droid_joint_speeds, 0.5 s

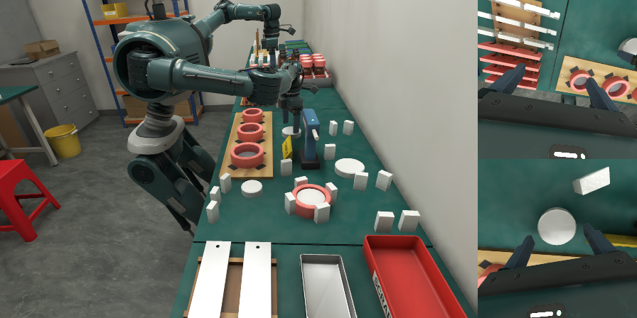R joints 79 4 -93 81 79 -85 -123, 440 51 45, 0 -2 -100, 35 -94 2, 90. L joints 130 71 -122 121 -76 88 -133, 373 309 207, 2 -1 -100, 1 -100 1, 110. Torso joints 372. Base. Camera 387 -942 513, -14 84 -52, 99 11 -8

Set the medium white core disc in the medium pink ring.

[-0.07, 0.00, -0.04, -0.05, -0.05, 0.07, -0.05, 0.18, 0.00, 0.00, 0.00, 0.00, 0.00, 0.00, 0.00, 0.00, 0.000, 0.000, 0.000, 0.000]
